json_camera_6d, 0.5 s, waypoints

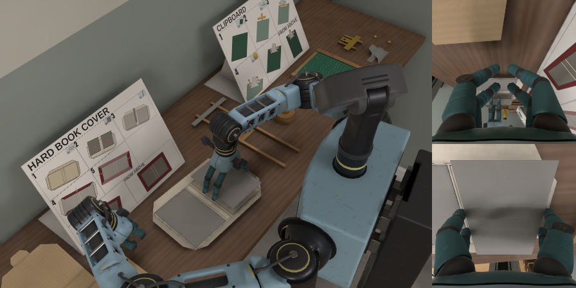R 29 104 1490, 2 66 75, 68 -56 47, 112, tips 19 -69 129, 19 70 129, -19 70 129, -19 -69 129. L -217 237 1331, 32 35 88, -73 -50 46, 12, tips 19 14 131, 19 -14 131, -19 -14 131, -19 14 131. Base. Camera 1205, 0 -68 -74
{"right": {"position": [0.029, 0.104, 1.490], "rotation": [-0.733, -0.500, 0.461, 0.680, -0.561, 0.472], "gripper": 0.112, "thumb": [0.019, -0.069, 0.129], "index": [0.019, 0.070, 0.129], "middle": [-0.019, 0.070, 0.129], "ring": [-0.019, -0.069, 0.129]}, "left": {"position": [-0.217, 0.237, 1.331], "rotation": [-0.602, 0.793, -0.094, -0.731, -0.501, 0.463], "gripper": 0.012, "thumb": [0.019, 0.014, 0.131], "index": [0.019, -0.014, 0.131], "middle": [-0.019, -0.014, 0.131], "ring": [-0.019, 0.014, 0.131]}, "base": [0.000, 0.000, 0.000]}

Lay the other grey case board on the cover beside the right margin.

{"right": {"position": [0.029, 0.117, 1.506], "rotation": [-0.739, -0.495, 0.458, 0.674, -0.565, 0.476], "gripper": 0.107, "thumb": [0.019, -0.067, 0.131], "index": [0.019, 0.066, 0.130], "middle": [-0.019, 0.065, 0.131], "ring": [-0.019, -0.065, 0.131]}, "left": {"position": [-0.217, 0.237, 1.331], "rotation": [-0.602, 0.793, -0.094, -0.731, -0.500, 0.464], "gripper": 0.012, "thumb": [0.019, 0.014, 0.131], "index": [0.019, -0.014, 0.132], "middle": [-0.019, -0.014, 0.132], "ring": [-0.019, 0.014, 0.131]}, "base": [0.000, 0.000, 0.000]}
